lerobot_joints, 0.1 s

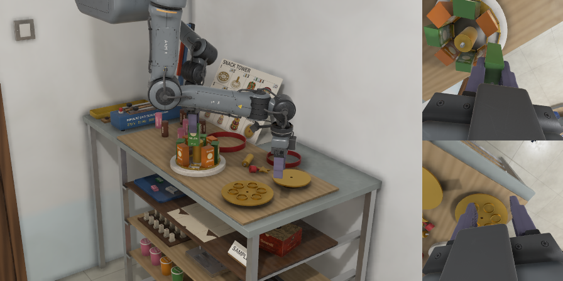R joints -9 -5 26 95 6 -85 15, 332 -398 158, 0 0 -100, -74 -67 0, 57. L joints 53 9 -105 92 -70 -38 127, 264 -5 189, 0 0 -100, -70 -71 -1, 27. Torso joints 786. Base. Camera -783 -1630 935, 53 76 -38, 82 -57 1
{"right_j1.pos": -8.6, "right_j2.pos": -4.9, "right_j3.pos": 26.2, "right_j4.pos": 94.8, "right_j5.pos": 6.2, "right_j6.pos": -84.8, "right_j7.pos": 14.7, "right_grip.pos": 61, "left_j1.pos": 52.9, "left_j2.pos": 8.8, "left_j3.pos": -105.3, "left_j4.pos": 92.0, "left_j5.pos": -69.8, "left_j6.pos": -37.5, "left_j7.pos": 126.7, "left_grip.pos": 29, "t1.pos": 786.2, "forward.pos": 0.0, "left.pos": 0.0, "turn_left.pos": 0.0}

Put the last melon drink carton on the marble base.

{"right_j1.pos": -8.6, "right_j2.pos": -4.9, "right_j3.pos": 26.3, "right_j4.pos": 94.7, "right_j5.pos": 6.2, "right_j6.pos": -84.7, "right_j7.pos": 14.7, "right_grip.pos": 61, "left_j1.pos": 52.5, "left_j2.pos": 8.9, "left_j3.pos": -105.6, "left_j4.pos": 91.3, "left_j5.pos": -68.4, "left_j6.pos": -37.4, "left_j7.pos": 125.3, "left_grip.pos": 26, "t1.pos": 786.5, "forward.pos": 0.1, "left.pos": 0.0, "turn_left.pos": 0.0}
